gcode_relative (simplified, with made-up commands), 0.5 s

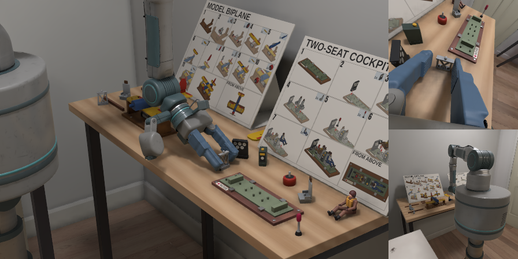R 391 -408 22, -7 -81 -58, -100 9 0, 44. Base. Camera -704 -1334 726, 68 62 -39, 66 -75 -4

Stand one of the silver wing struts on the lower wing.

G91 G1 X1.3 Y-0.2 Z0.2 A0.0 B0.0 C0.0 S27.0
